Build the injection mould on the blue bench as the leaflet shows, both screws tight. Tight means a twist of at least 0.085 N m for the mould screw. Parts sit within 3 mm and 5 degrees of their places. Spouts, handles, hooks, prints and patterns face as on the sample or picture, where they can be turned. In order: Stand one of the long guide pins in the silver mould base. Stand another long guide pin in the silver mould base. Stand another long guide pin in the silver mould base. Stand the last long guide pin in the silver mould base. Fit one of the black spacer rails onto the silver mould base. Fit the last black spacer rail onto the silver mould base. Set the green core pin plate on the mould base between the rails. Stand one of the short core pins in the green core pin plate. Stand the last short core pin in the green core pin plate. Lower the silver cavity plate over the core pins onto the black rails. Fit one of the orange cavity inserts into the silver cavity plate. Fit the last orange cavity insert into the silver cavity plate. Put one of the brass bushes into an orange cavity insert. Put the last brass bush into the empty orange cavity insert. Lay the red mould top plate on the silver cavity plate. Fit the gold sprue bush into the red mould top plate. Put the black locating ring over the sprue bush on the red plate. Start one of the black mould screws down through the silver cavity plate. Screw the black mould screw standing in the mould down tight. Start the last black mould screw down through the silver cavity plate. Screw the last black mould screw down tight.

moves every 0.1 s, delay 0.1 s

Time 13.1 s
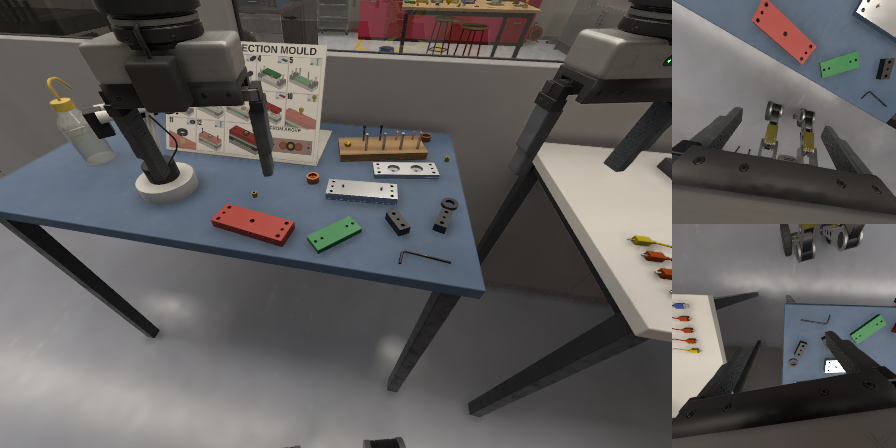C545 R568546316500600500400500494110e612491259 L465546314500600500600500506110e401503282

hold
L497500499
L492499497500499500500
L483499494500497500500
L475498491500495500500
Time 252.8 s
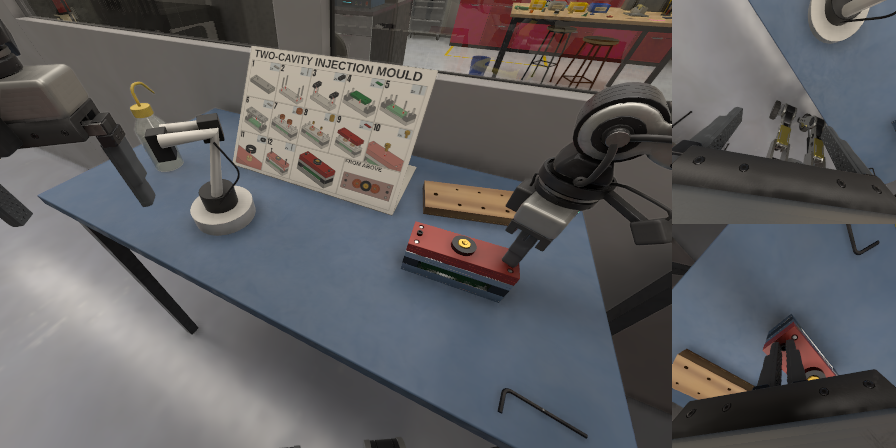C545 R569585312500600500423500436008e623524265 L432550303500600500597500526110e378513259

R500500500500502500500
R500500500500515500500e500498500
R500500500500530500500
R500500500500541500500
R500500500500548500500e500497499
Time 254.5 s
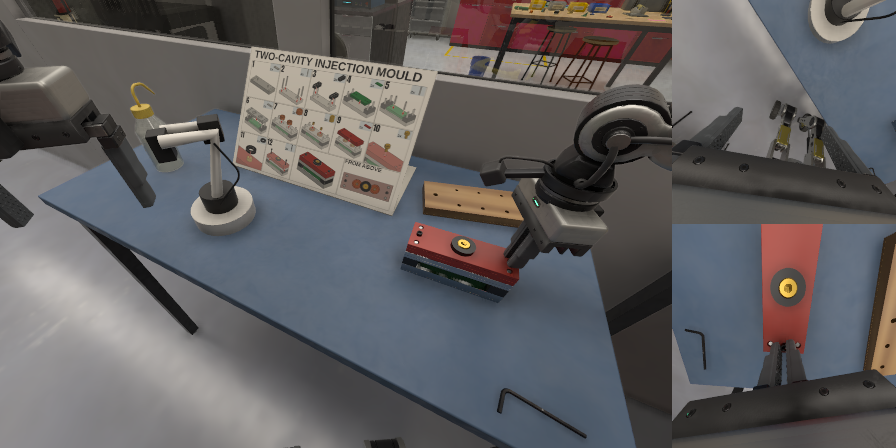C545 R569586312500600500524500597008e623523265 L432551303500600500597500526110e378513259

R499500501500552500500e499498501
R499500501501552500500
R499500502501552500500
R499500502501552500500e499499501
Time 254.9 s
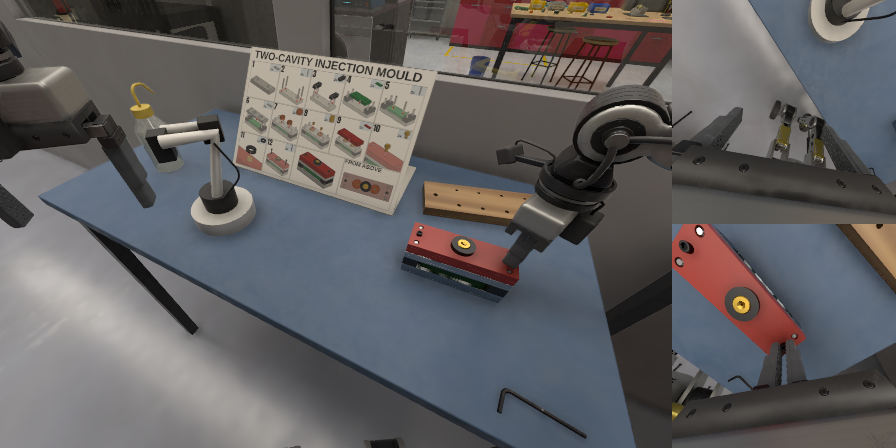C545 R569586312500600499585500553008e623523265 L432551303500600500597500526110e378513259

R499500502501552500500
R499500502500552500500
R500500502500553500500e499498501
R500500502501553500500
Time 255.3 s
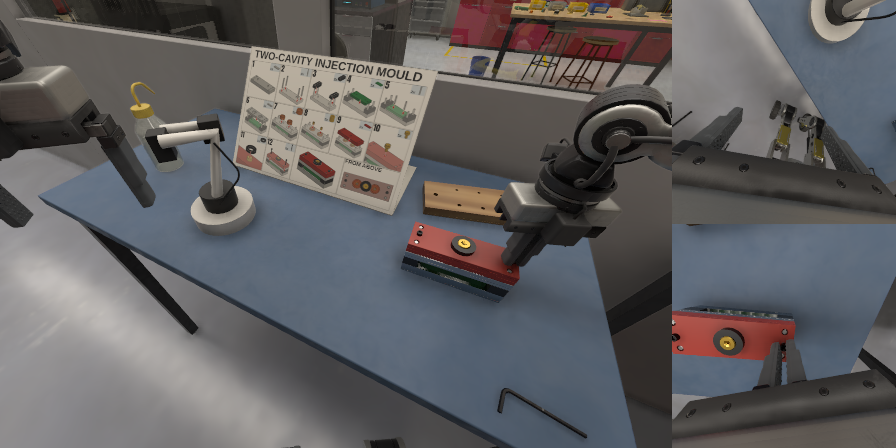C545 R569586312500600499598500480008e623523265 L432550303500600500597500526110e378513259

R500500502501552499500
R500500502500552499500e499498502
R500500502500552500500
R500500501500552500500
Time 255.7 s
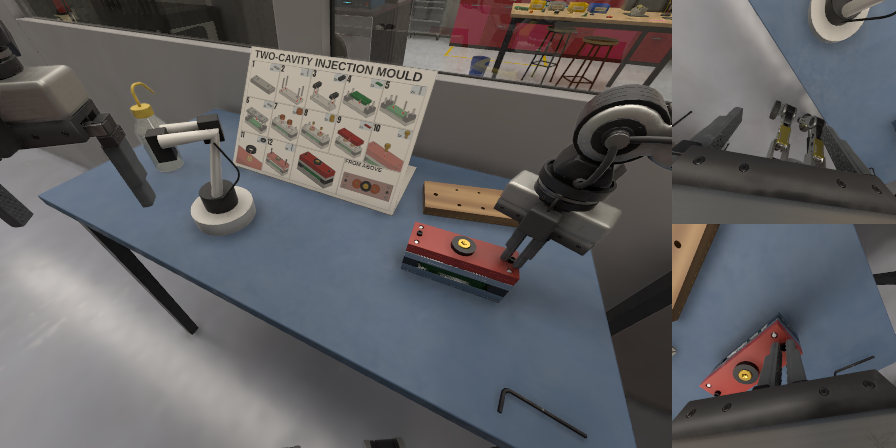C545 R569586312500600499556500417008e623522265 L432550303500600500597500526110e378513259

R501500501500552500500e499497500
R501500501500550500500
R501500501500539499500
R501500501500525499500
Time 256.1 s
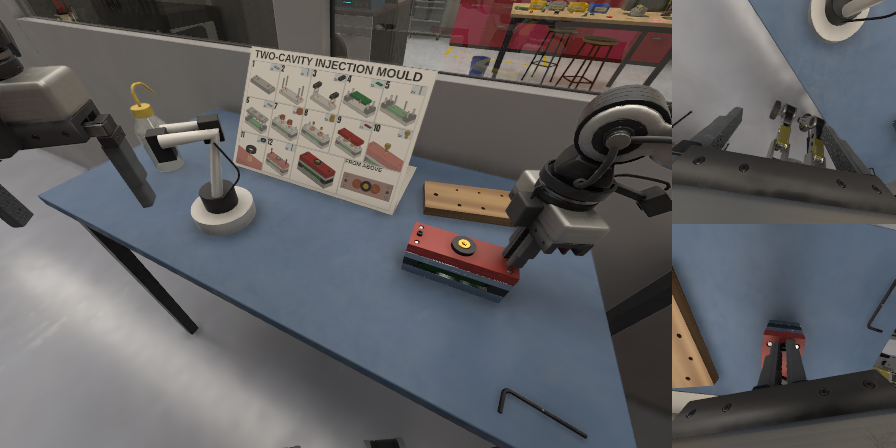C545 R569586312499600500484500401008e623521265 L432551303500600500597500525110e378513259

R500500501500512500500
hold
hold
R501500500500500500510
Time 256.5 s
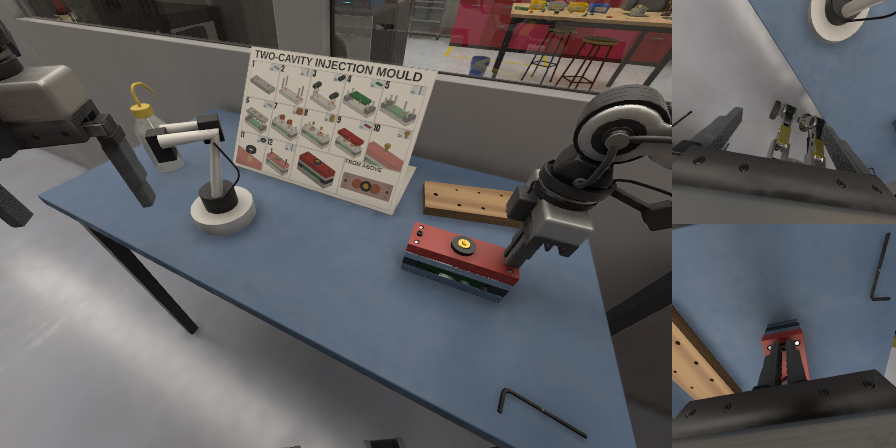C545 R569586312499600500461500408008e623521265 L432550303500600500597500526110e378513259

hold
R500500500
hold
R500500500500496500500
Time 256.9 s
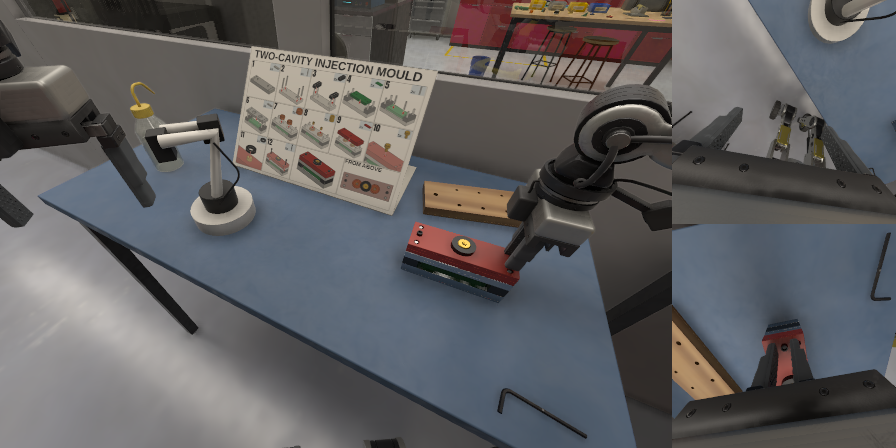C545 R569586312499600500461500408018e623522265 L432550303500600500597500526110e378513259

R500500500500481500500
R500500500500464500500
R500500500500453500500
R500500500500447500500e500498500
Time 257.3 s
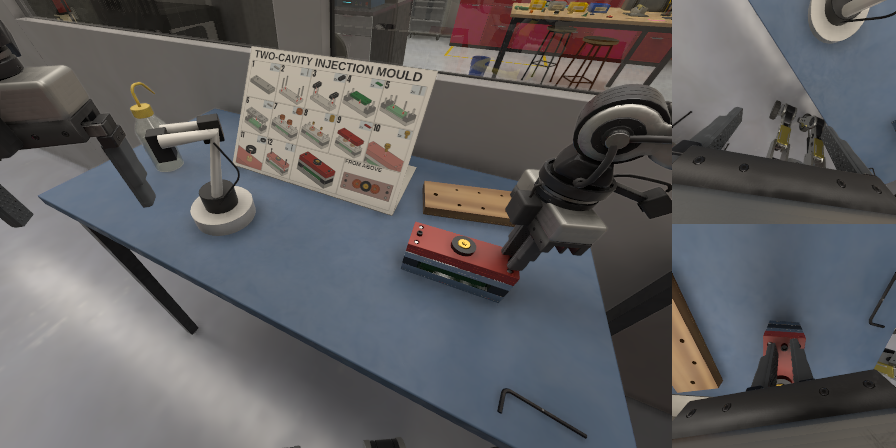C545 R569586312500600500496500400018e623522265 L432550303500600500597500526110e378513259

R500500500500445500500
R500500500501444500500
R500500500500444500500
R500500500500444500500e500499500
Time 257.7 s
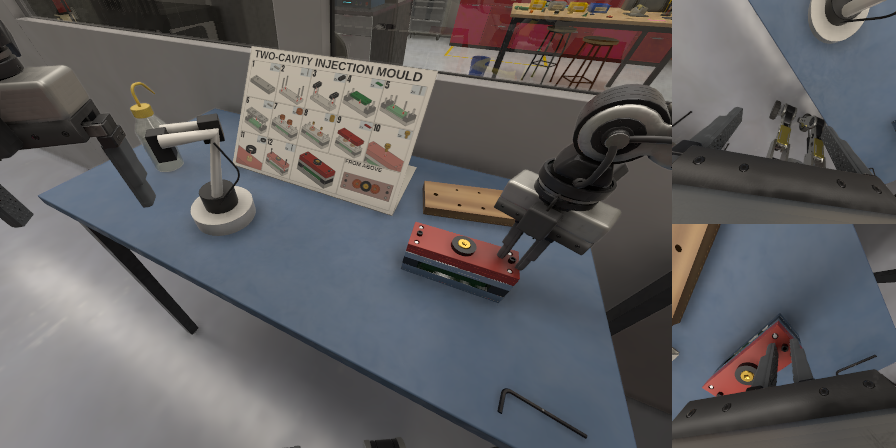C545 R569586312500600500570500428018e623522265 L432550303500600500597500526110e378513259

R500500500500444500500
R500500500500444500500
R500500500500445500500
R500500500500445501500e500498499
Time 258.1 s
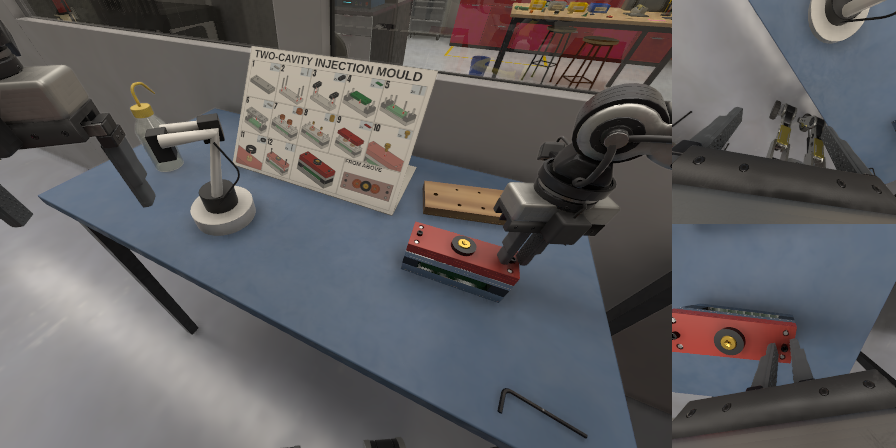C545 R569586312500600499600500503018e623522265 L432550303500600500597500526110e378513259

R500500500500444501500
R500500500500444500500
R500500500500444500500
R500500500500444500500
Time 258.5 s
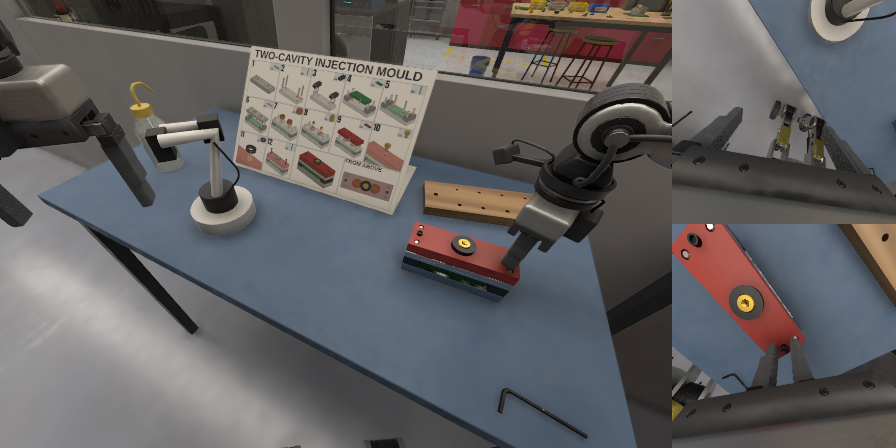C545 R569585312500600499566500575018e623522265 L432550303500600500597500526110e378513259

R500500500501444501500e500500499
R500500500500444501500
R500500500500445500500
R500500500500445500500
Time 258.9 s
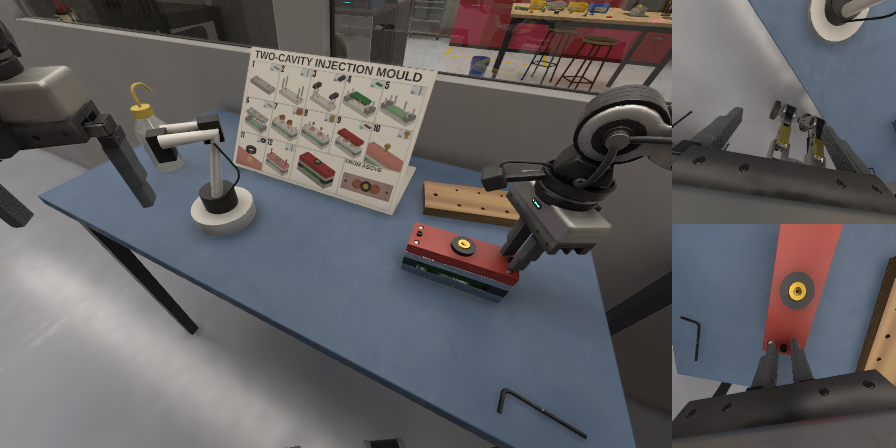C545 R569586312500600500490500599018e623523265 L432551303500600500597500525110e378513259

R500500500500444500500e500499500
R500500500500444500500
R500500500500444500500
R500501500500444500500
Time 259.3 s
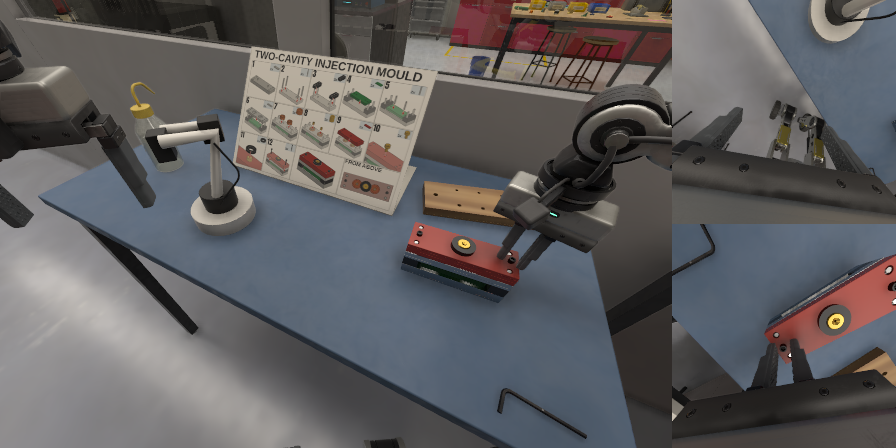C545 R569586312500600500420500560018e623523265 L432551303500600500597500526110e378513259

R500500500500444500500e501500499
R500500500500444500500
R500500500500444500500
R500500500500447500500e500499500
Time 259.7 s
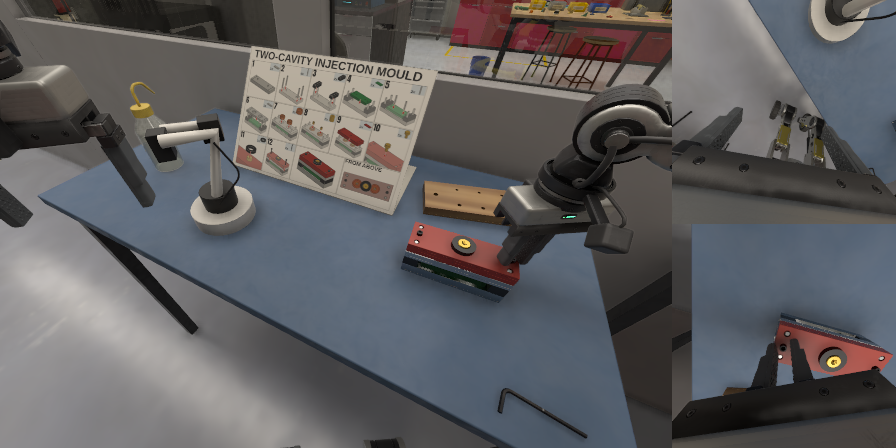C545 R569586312500600500402500482018e623523265 L432550303500600500597500526110e378513259

R500500500500462500500
R500500500500478500500
R500500500500490500500
hold
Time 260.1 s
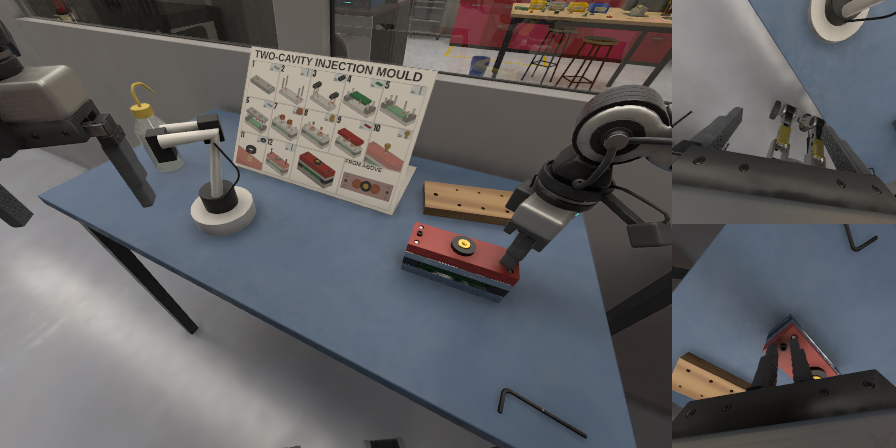C545 R569586312500600500422500438018e623523265 L432550303500600500597500526110e378513259

hold
R500500500500501500482
hold
hold
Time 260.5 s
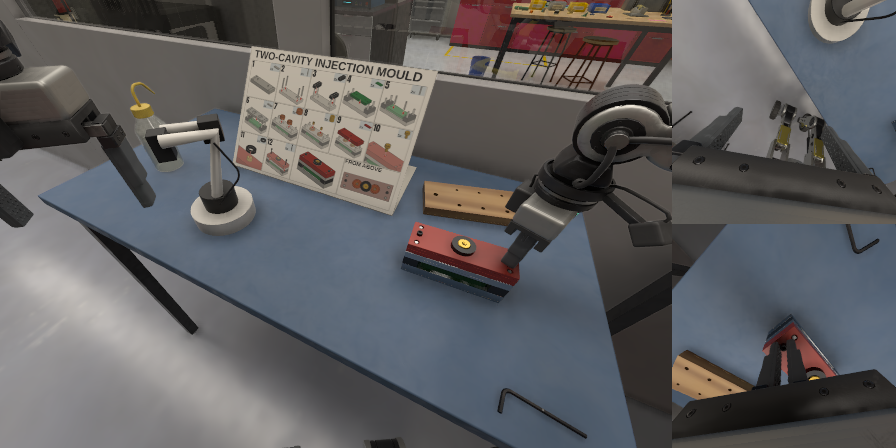C545 R569586312500600500422500438009e623523265 L432550303500600500597500525110e378513259

hold
R500500500500502500500
R500500500500515500500
R500500500500530500500
R500500500500541500500e500499500
